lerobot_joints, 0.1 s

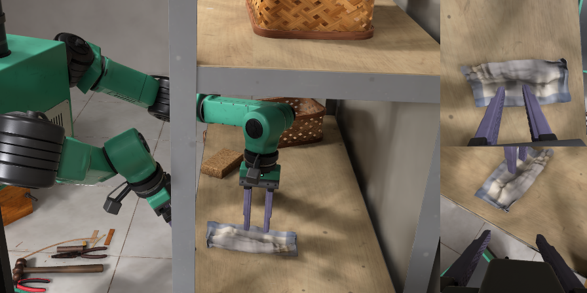R joints 103 18 -123 127 52 -52 82, 388 82 644, 33 29 -90, 67 -74 0, 80. L joints 51 38 -41 72 -122 98 -60, 510 199 625, 2 -7 -100, -98 -19 0, 30. Torso joints 511. Camera 768 -787 1312, -30 85 -44, 94 34 3
{"right_j1.pos": 103.4, "right_j2.pos": 18.3, "right_j3.pos": -123.4, "right_j4.pos": 126.7, "right_j5.pos": 52.2, "right_j6.pos": -51.6, "right_j7.pos": 82.2, "right_grip.pos": 99, "left_j1.pos": 51.1, "left_j2.pos": 37.5, "left_j3.pos": -40.7, "left_j4.pos": 72.5, "left_j5.pos": -122.5, "left_j6.pos": 97.7, "left_j7.pos": -60.1, "left_grip.pos": 38, "t1.pos": 510.6}

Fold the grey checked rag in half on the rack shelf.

{"right_j1.pos": 103.4, "right_j2.pos": 18.3, "right_j3.pos": -123.4, "right_j4.pos": 126.7, "right_j5.pos": 52.1, "right_j6.pos": -51.6, "right_j7.pos": 82.2, "right_grip.pos": 100, "left_j1.pos": 50.4, "left_j2.pos": 37.1, "left_j3.pos": -41.8, "left_j4.pos": 72.3, "left_j5.pos": -123.5, "left_j6.pos": 96.8, "left_j7.pos": -59.5, "left_grip.pos": 38, "t1.pos": 510.6}
